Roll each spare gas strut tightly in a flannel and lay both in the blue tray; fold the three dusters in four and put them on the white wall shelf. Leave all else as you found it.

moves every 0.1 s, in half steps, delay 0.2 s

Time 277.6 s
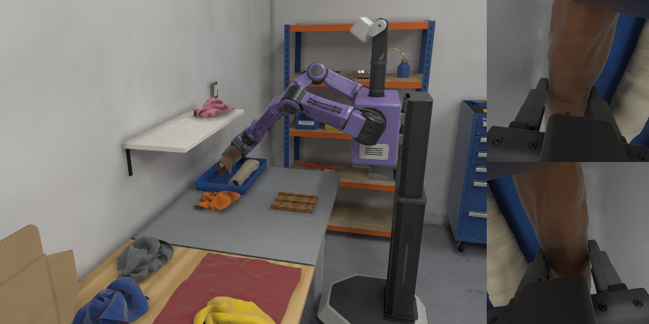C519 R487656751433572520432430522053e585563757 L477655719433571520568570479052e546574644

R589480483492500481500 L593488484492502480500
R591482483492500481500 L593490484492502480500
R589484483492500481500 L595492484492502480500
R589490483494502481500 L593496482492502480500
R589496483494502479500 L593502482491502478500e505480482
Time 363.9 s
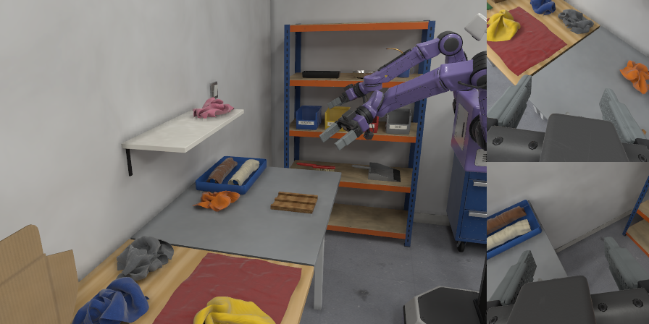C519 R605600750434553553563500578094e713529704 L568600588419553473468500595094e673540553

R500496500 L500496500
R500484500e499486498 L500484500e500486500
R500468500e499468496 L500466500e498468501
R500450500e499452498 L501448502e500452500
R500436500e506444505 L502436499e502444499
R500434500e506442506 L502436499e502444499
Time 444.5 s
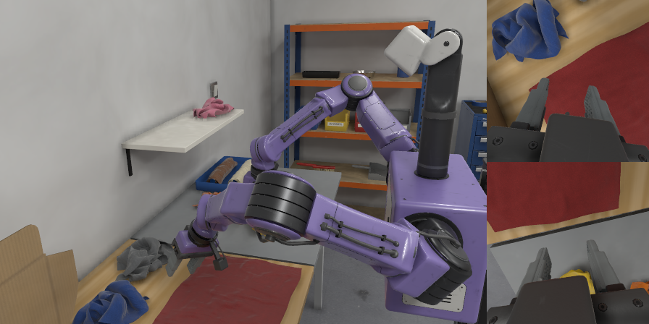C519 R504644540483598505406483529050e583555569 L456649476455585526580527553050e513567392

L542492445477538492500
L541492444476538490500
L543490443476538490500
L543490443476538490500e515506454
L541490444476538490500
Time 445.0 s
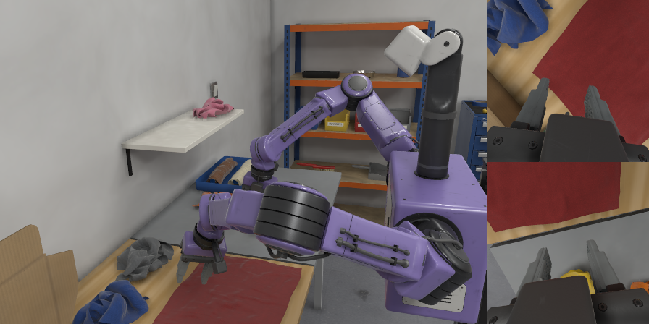C519 R504644540483598505406483529050e583555569 L465647464466592522593529524050e516567381

L541492444476538490500
L541492442476536490500
L541492442476536490500
L541490442476538490500
L535492450479532492500
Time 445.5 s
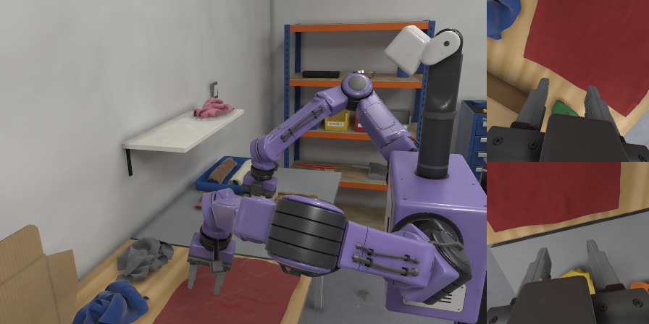C519 R504644540483598505406483529050e583555569 L474645452477596514597524493050e519568372

L524494468486520496500
hold
L503500495
hold
hold
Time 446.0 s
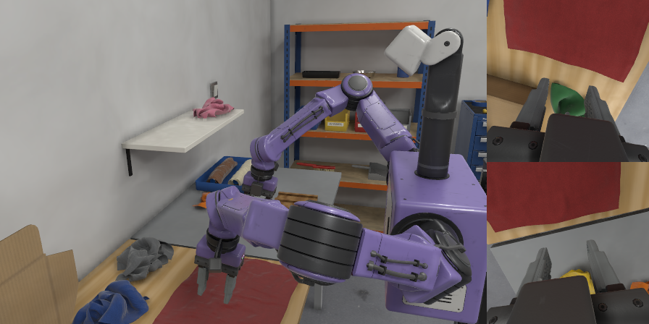C519 R504643540483598505406483529050e583555569 L480644443483598506594518472050e522567367

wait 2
B500500497
B500500491
B500500484
B500500477
B500500470
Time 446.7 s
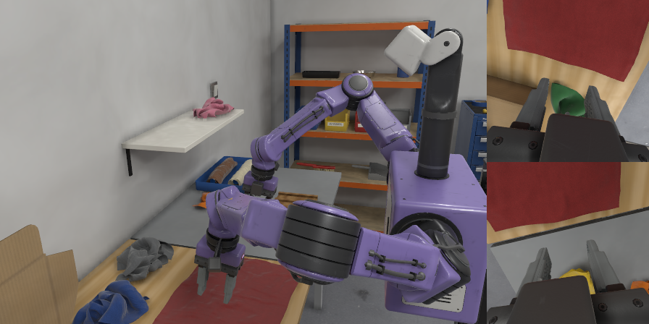C519 R505643541483598506406483530050e584555569 L480644444483598505594517471050e522567368

L501500502500502500500 B500500463
R502500501 B500500457
B500500451
L501498502 B500500446
B500500441
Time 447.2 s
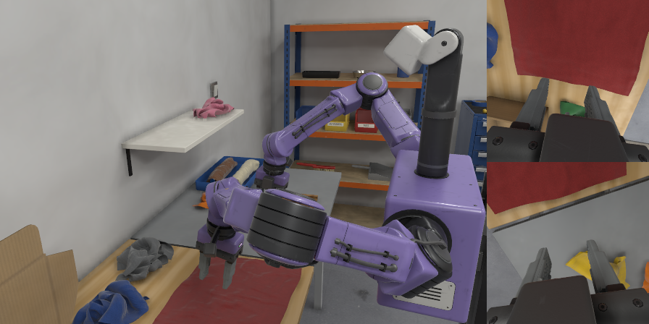C519 R516644553484598507410483541050e598555572 L479644460484598507590517459050e512568379

R501500502 B500500436
L501500502 B500500431
R502500501 B500500427
B500500423
B500500420
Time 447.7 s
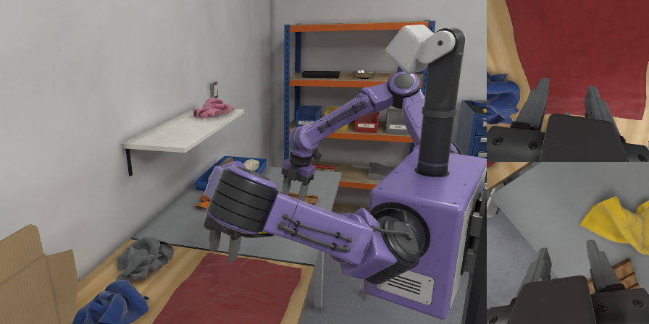C519 R540644572486598511422483560050e624555572 L483644489486598511578517440050e497567403

B500500418
L502498499 B500500416
B500500415
B500500414
B500500413
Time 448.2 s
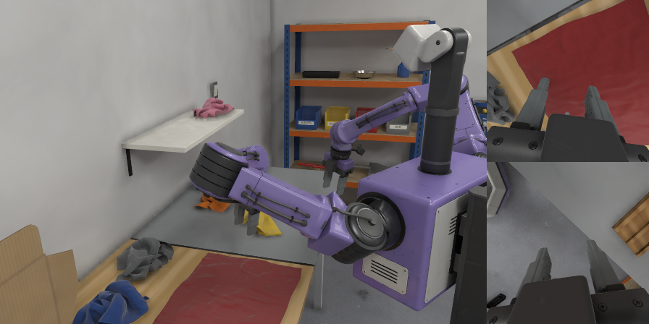C519 R577644588490598514443483580050e658555563 L499644525490598514557517420050e486567439

B500500413
B500500414
B500500416
L500500500 B500500418
B500500421
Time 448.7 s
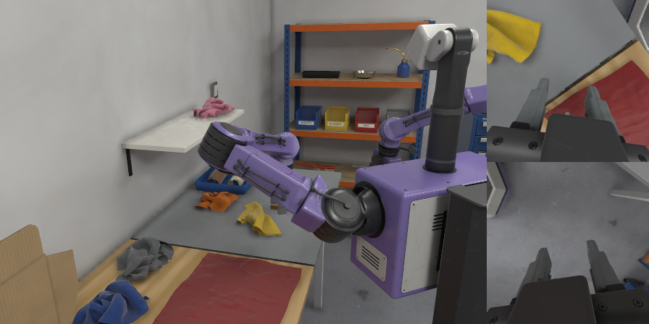C519 R620644591495598517471483594050e689555542 L526644557495598517529517406050e487567479

B500500424
B500500428
B500500432
B500500436
B500500441
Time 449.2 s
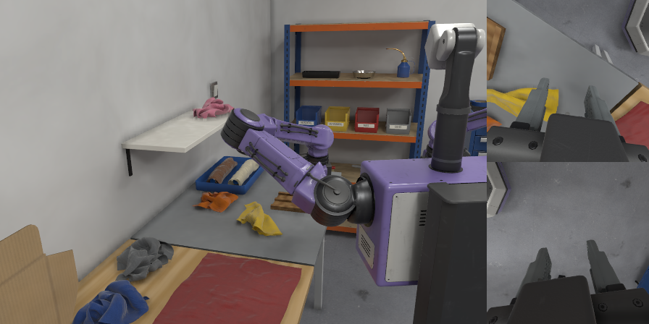C519 R659644583500598517499483598050e710555516 L559644577500598517501517402050e499567513

L498500499 B500500447
R498500501 B500500453
B500500459
B500500465
B500500471
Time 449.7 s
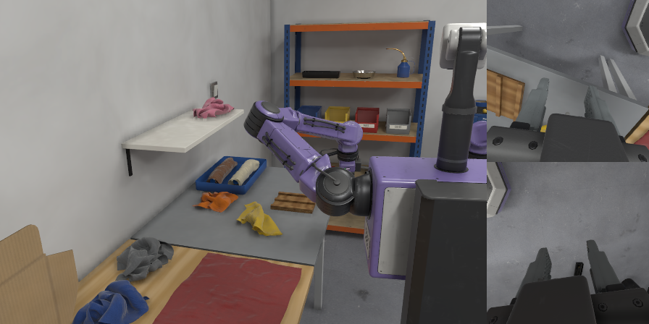C519 R684644570503598517520483597050e721555494 L585644585504598517480517404050e513567536

B500500478
R498500501 B500500485
L496500499 B500500492
B502500498
R498498501 B509500501
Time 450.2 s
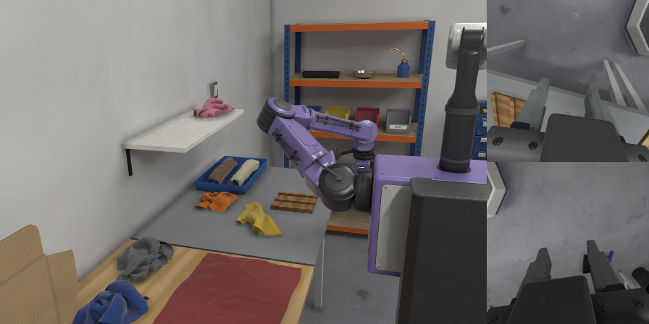C519 R695644562505598517529483594050e724555483 L598644587505598517471517406050e521567545

B520500501
R502502506 B531500501
B541500501
B549500501
B556500501
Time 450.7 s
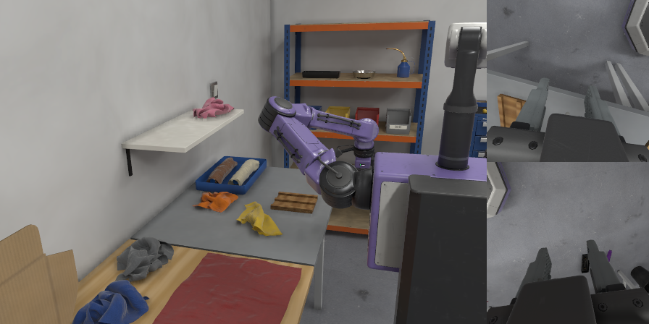C519 R697643568506598517529482594050e726555490 L600643593506598517470518406050e523567552

B562500502
B566500502
B568500502
B569500502
B568500502
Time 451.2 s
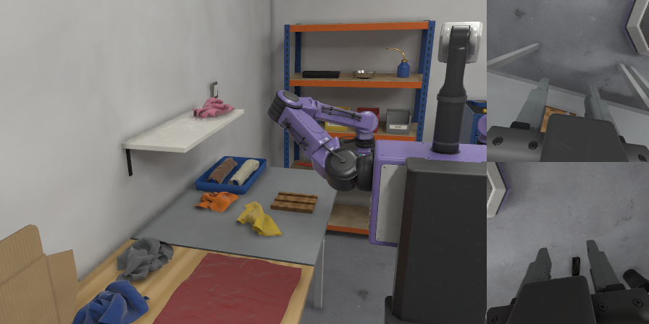C519 R705643598505598517529482594050e734555520 L608644623506598517471518406050e532567581

B565500501
B560500501
B554500501
B546500501
B538500501
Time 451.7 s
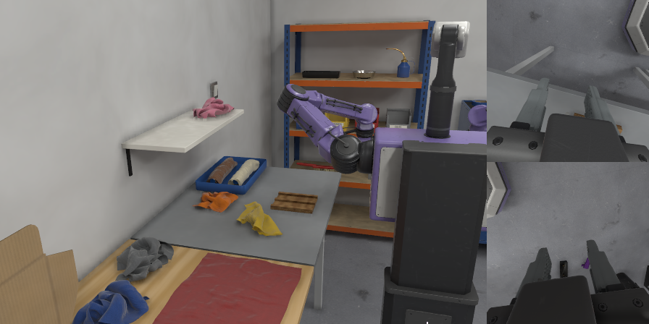C519 R715644633505599516528483594050e744555554 L618644657505598516471517406050e541567614

B528500501
B518500501
hold
B501500503
B500500509
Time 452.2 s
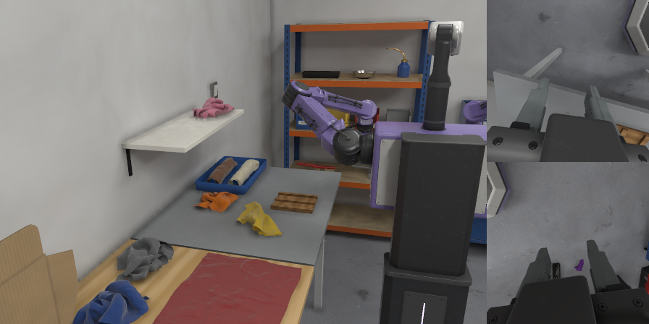C519 R720644651505599516528483594050e749555572 L623644675505599516472517406050e546568631

B501500517
B502500524
R497502505 B502500531
L498500501500498500500 B503500537
B503500543
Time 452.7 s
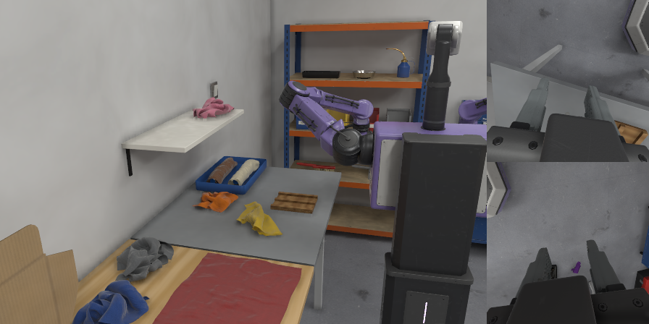C519 R715644655504598517524483596050e748555578 L617644674504598517476518405050e543567628

B503500549
B503500556
L498500501 B504500561
R498500501 B505500565
L498500499 B505500569
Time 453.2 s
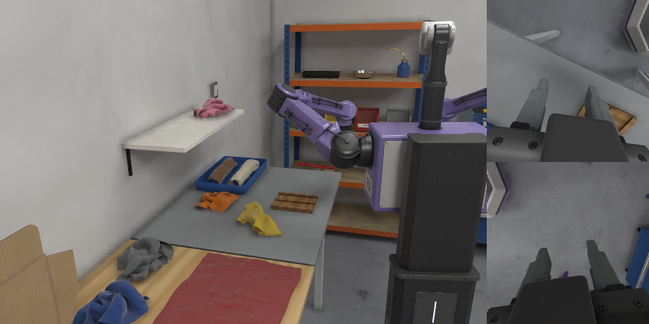C519 R696644668501598517508483598050e741555597 L596644671501598517493518402050e530567612

B505500574
B505501578
B505501580
B505501582
B506501584
